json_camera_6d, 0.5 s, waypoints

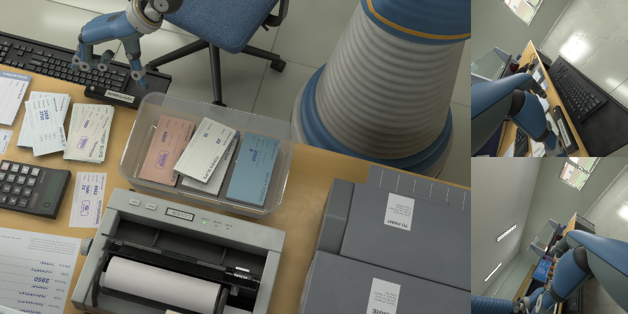R -89 -832 1858, -18 82 -54, -98 -20 3, 154, tips 26 -17 196, 37 167 199, 7 168 200, -22 168 194. L -327 -217 1813, -14 74 66, 96 27 -9, 110, tips 27 17 196, 27 -167 197, 11 -70 119, -18 -65 106. Camera 2350, 3 -47 -88
{"right": {"position": [-0.089, -0.832, 1.858], "rotation": [0.076, -0.531, -0.844, -0.980, -0.195, 0.035], "gripper": 0.154, "thumb": [0.026, -0.017, 0.196], "index": [0.037, 0.167, 0.199], "middle": [0.007, 0.168, 0.200], "ring": [-0.022, 0.168, 0.194]}, "left": {"position": [-0.327, -0.217, 1.813], "rotation": [0.249, -0.621, 0.743, 0.958, 0.273, -0.093], "gripper": 0.110, "thumb": [0.027, 0.017, 0.196], "index": [0.027, -0.167, 0.197], "middle": [0.011, -0.070, 0.119], "ring": [-0.018, -0.065, 0.106]}}

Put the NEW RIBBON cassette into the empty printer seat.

{"right": {"position": [-0.089, -0.832, 1.858], "rotation": [0.077, -0.531, -0.844, -0.980, -0.196, 0.034], "gripper": 0.154, "thumb": [0.026, -0.017, 0.196], "index": [0.037, 0.167, 0.199], "middle": [0.007, 0.168, 0.200], "ring": [-0.022, 0.168, 0.194]}, "left": {"position": [-0.328, -0.170, 1.851], "rotation": [0.240, -0.619, 0.748, 0.960, 0.266, -0.089], "gripper": 0.110, "thumb": [0.027, 0.017, 0.196], "index": [0.027, -0.167, 0.197], "middle": [0.011, -0.070, 0.119], "ring": [-0.019, -0.065, 0.106]}}
